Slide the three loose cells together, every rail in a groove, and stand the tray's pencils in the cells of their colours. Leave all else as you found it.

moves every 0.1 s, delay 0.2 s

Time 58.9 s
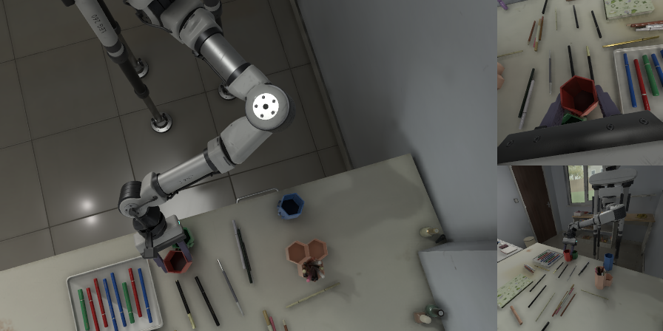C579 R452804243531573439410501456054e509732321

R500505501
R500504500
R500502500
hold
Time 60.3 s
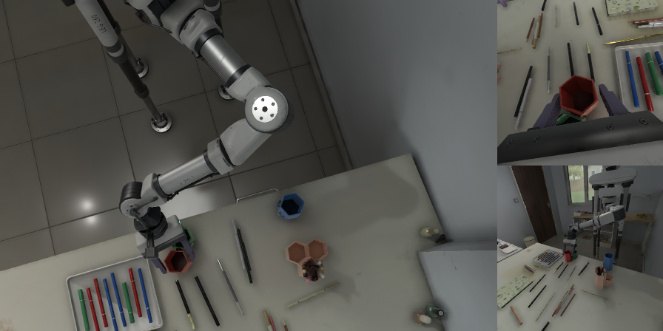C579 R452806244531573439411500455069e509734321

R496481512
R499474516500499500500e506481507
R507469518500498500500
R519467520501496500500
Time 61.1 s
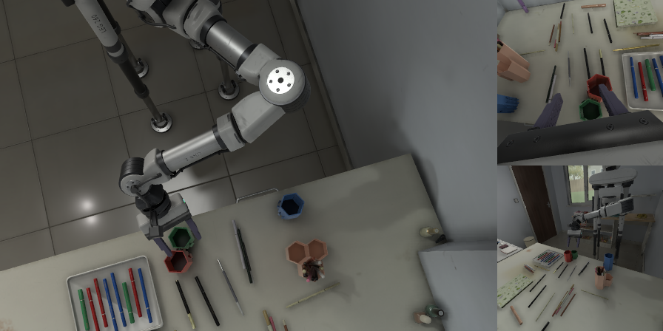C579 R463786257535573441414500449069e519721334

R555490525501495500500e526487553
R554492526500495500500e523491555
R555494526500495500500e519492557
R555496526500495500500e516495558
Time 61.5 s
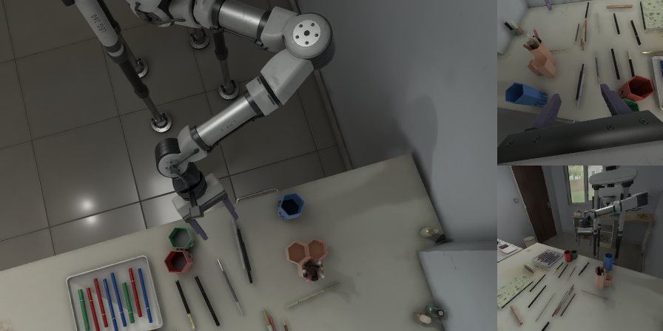C579 R486781268539574444418500443075e531716357

R555498526500495500500e511496556
R552500525500495500500
R546503522501494500500
R536505517501495500500
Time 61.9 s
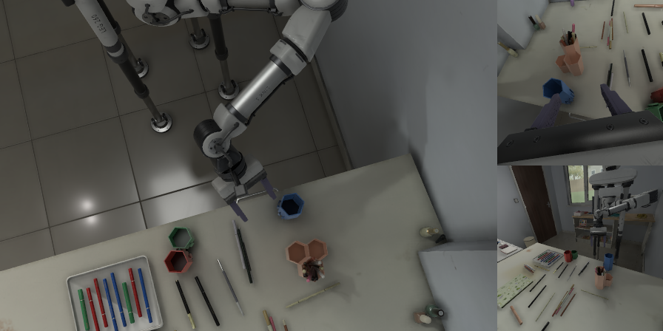C579 R508780278542574447422500438075e536714380

R524506511500496500500
R513504506
hold
hold
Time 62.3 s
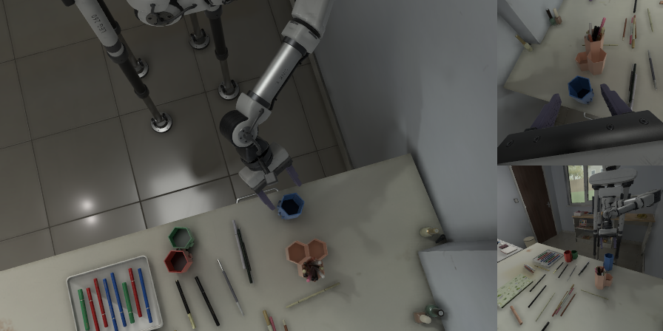C579 R519782284545574450425500433075e536716390

hold
R501504498
R503509496
R506516493e501506492
R508520490e502510490
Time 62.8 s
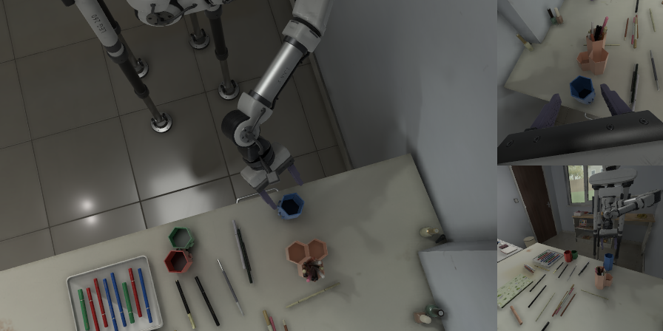C579 R520783283545574450425500433075e537717389

R509521490
R508520491
R506515493
R504509495
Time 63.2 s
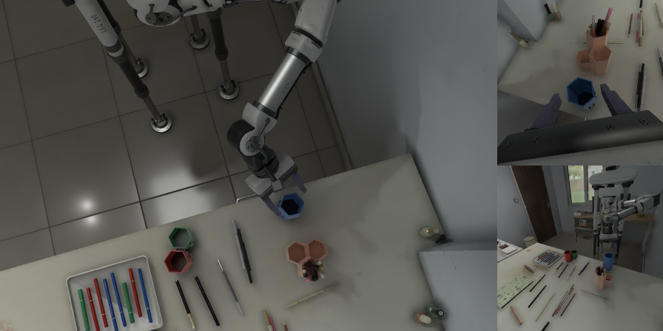C579 R523791279545574450425500433075e538722385

R502504498
hold
hold
R500500500500500500473
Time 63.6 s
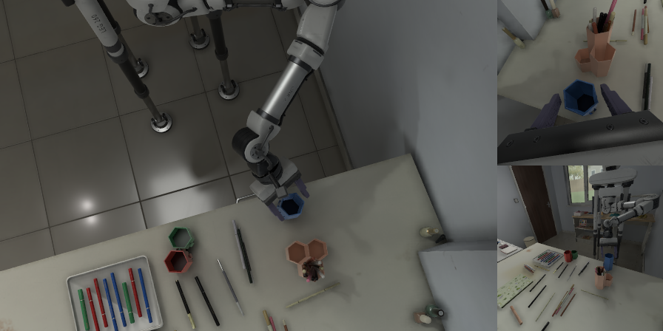C579 R525795278545574450425500433075e538724384

hold
hold
hold
hold
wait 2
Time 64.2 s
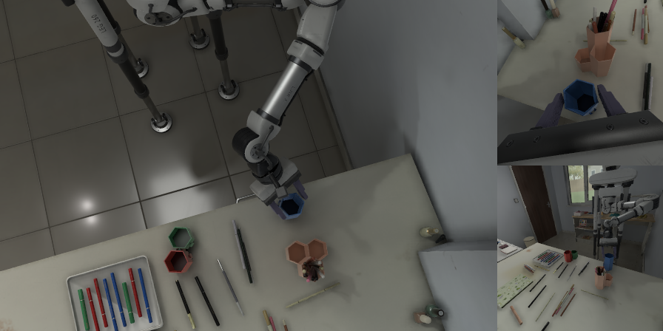C579 R525795278545574450425500433054e538724384

hold
hold
R500500500500500500490
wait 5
R499495500
R498490499500501500500
R492480496500502500500
R484472492500503500500
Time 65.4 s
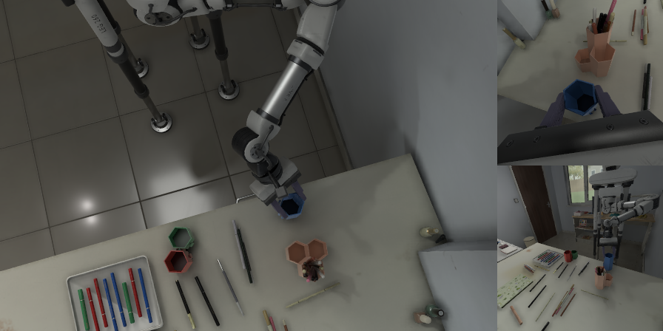C579 R524793278545574450425500434054e538723384

R472467486500505500500e494478484
R462467480500506500500e493478475
R453472475500507500500e491483465
R447478473500507500500e489488458
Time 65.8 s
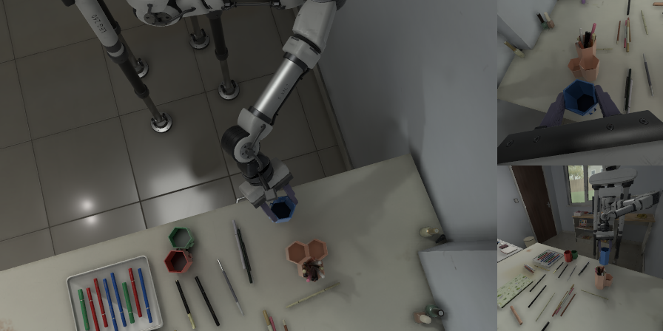C579 R514780272541574447421500439054e536715378

R444483472500507500500e487492454
R443487471500508500500e484495452
R448491473500508500500e483496456
R455494477500507500500
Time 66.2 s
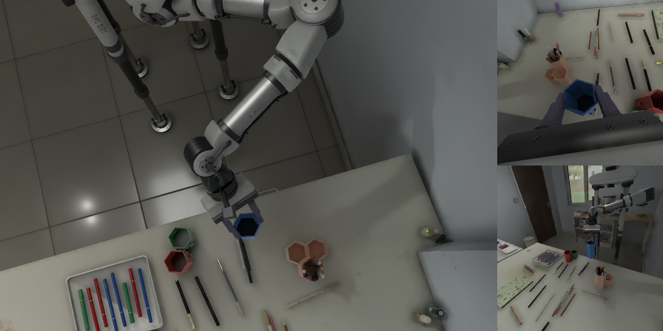C579 R491773261536574443415501447054e530711359

R468496484500505501500
R480498490500504501500
R491499495
hold
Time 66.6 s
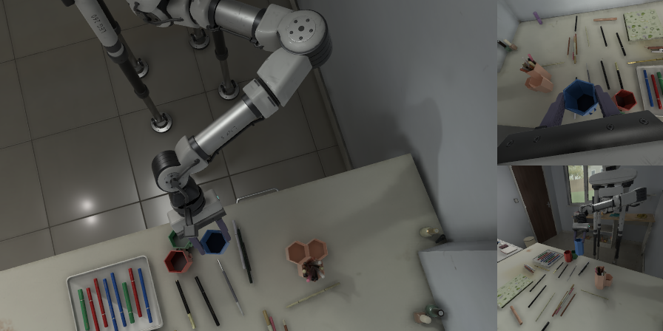C579 R476771253531574441411500454054e525711348

hold
hold
R494501498
R487502496499500499500
R482506493
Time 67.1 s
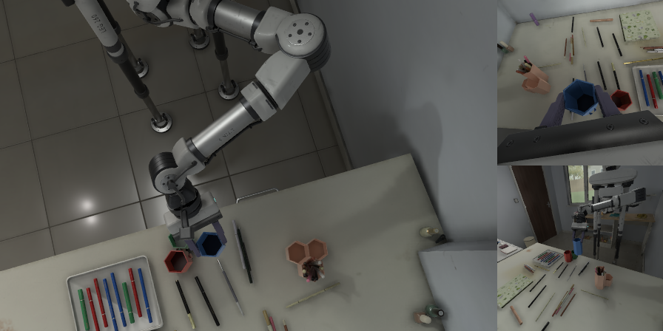C579 R475771253530574440411500455054e524711346

R481510493
R486517495
R493522498
R496521500
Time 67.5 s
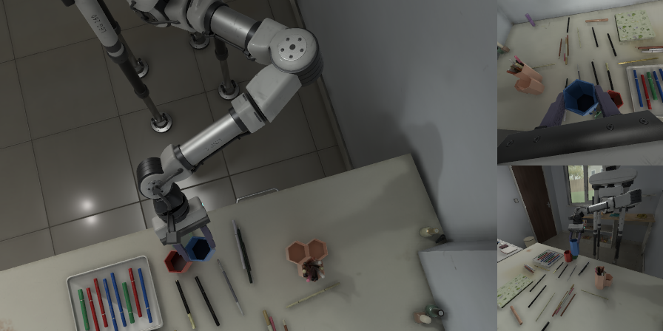C579 R468775250531574440411501455054e521714339

R496516501
R496509501
R497504500
R498501500
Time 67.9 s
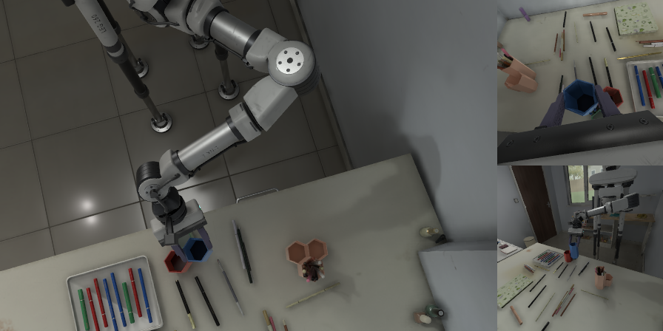C579 R466782250531574440411500455054e520718336

hold
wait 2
R500501500
R499503499500499500500
R499505499
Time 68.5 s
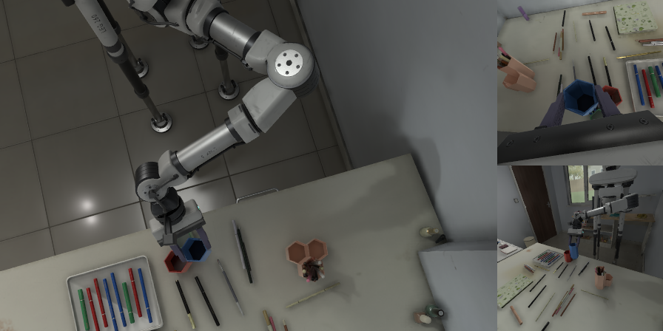C579 R466783250531574440411500455054e520718336

R500506500
R500506501
R500505500
R500505500
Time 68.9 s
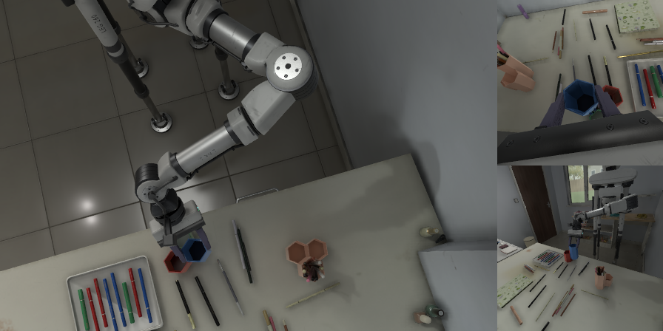C579 R466785250531574440411500454054e520719335

R500505500
R500505500
R500505500
R500506500e498500498
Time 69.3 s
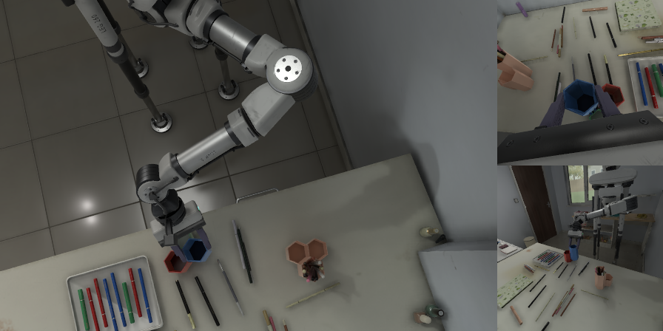C579 R466787250531574440411500454054e520721335

R500506500
R500505500
R500505500
R500505500
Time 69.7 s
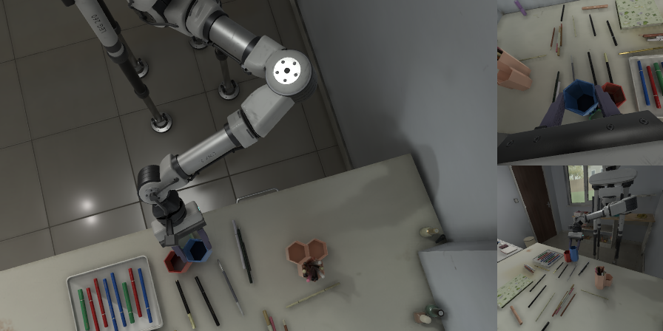C579 R466790250531574440411500454054e519721334

R500506500
R500506500
R500506500
R500505500
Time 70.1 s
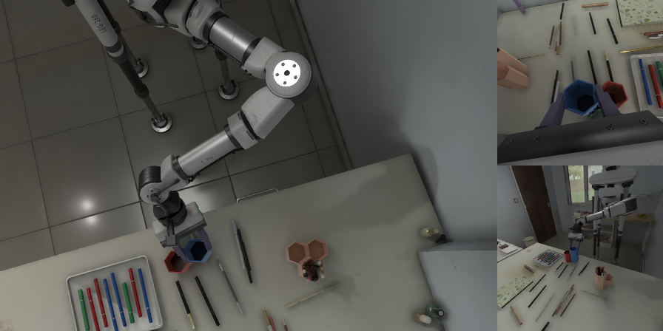C579 R466792250531574440411500454054e519723334

R500505500
R500505500
R500505501
hold
